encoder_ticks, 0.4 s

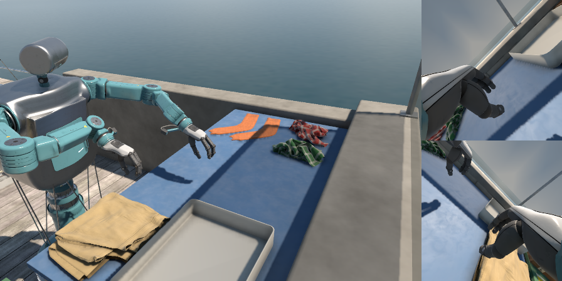R joints 101 26 -96 118 35 -93 98, 541 -69 138, 26 -3 -97, 96 -8 26, 43, tips 15 18 124, 21 76 126, 4 76 125. L joints 91 29 -83 73 42 -44 49, 743 145 133, 34 -7 -94, -92 19 -35, 44, tips 15 -17 124, 21 -76 125, 4 -76 125. Torso joints 233. Base. Camera 1211 -821 752, -37 81 -46, 92 40 -3
3192,2346,959,3393,2450,993,3165,43,15,18,124,21,76,126,4,76,125,3085,2382,1105,2880,2524,1549,2603,44,15,-17,124,21,-76,125,4,-76,125,233,0,0,2048

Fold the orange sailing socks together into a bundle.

3193,2346,959,3393,2451,993,3166,43,15,17,124,21,76,126,4,76,125,3085,2383,1105,2881,2524,1550,2604,43,15,-17,124,21,-76,125,4,-76,125,233,52,96,2096
